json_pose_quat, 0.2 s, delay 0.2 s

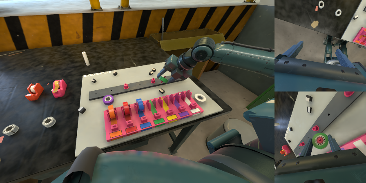R 446 -312 97, 49 23 -84, -48 -73 -48, 51. L 289 336 312, 0 0 -100, 0 -100 0, 110. Base. Head -22 45. Camera 105 -30 418, 66 -26 -70, -37 -93 0
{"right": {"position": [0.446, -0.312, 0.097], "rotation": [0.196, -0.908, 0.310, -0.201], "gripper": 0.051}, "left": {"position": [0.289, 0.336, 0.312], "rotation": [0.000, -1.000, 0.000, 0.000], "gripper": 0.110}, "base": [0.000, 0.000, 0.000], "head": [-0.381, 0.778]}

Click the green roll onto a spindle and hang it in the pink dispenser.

{"right": {"position": [0.390, -0.250, 0.114], "rotation": [0.279, -0.822, 0.496, -0.013], "gripper": 0.041}}
